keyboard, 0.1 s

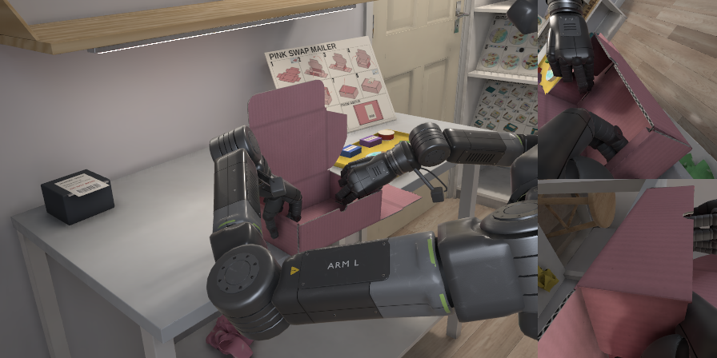R 150 526 1100, -43 65 62, -82 0 -57, 0, tips 15 39 124, 23 51 126, 8 52 125, -10 43 56, -22 42 51. L -5 511 930, -13 99 10, -81 -5 -59, 5, tips 16 -37 123, 23 -58 124, 6 -57 123, -10 -43 54, -22 -42 50. Base. Camera 549, -2 39 92, 100 5 0

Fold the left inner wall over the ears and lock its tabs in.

L> x5 thumb 0 1 0 middle 0 -1 1
